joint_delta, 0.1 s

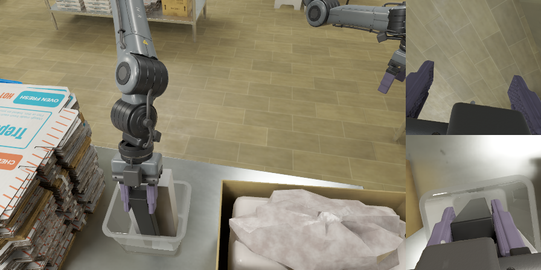R joints -63 122 23 58 -41 17 142, 545 -725 226, 28 -26 -93, -68 -73 0, 44. L joints 47 -9 2 65 -20 -113 24, 645 152 218, 0 0 -100, 0 -100 0, 94. Torso joints 597. Base. Camera 909 -824 812, -55 42 -72, 61 79 -1

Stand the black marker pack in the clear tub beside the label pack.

R469501508493522497510492 B500500500
